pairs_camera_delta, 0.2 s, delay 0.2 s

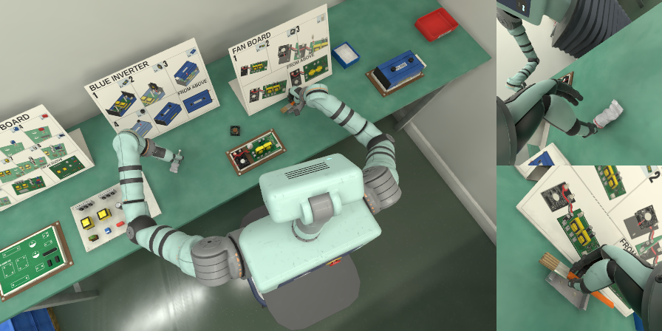R 187 -263 1276, 2 32 95, -48 -83 29, 7, tips 12 29 105, 21 46 106, 5 49 105. L -290 -27 1170, 7 9 99, -97 -22 9, 49, tips 13 -8 105, 18 -70 106, 3 -70 106. Base. Camera 1177, -1 -32 -95

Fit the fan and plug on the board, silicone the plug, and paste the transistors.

R: position x=+60 y=-44 z=-23 rotation rx=+4.8 ry=+6.8 rz=-2.3 grip=-7 thumb thumb_x=+4 thumb_y=+18 thumb_z=-6 index index_x=-3 index_y=-10 index_z=-4 middle middle_x=+0 middle_y=-7 middle_z=-3 | L: position x=-16 y=+26 z=-25 rotation rx=-2.8 ry=-3.9 rz=-16.1 grip=-1 thumb thumb_x=+0 thumb_y=+0 thumb_z=+0 index index_x=+0 index_y=+0 index_z=+0 middle middle_x=+0 middle_y=+0 middle_z=+0 | base forward=+0 left=+0 turn_left=+0.0
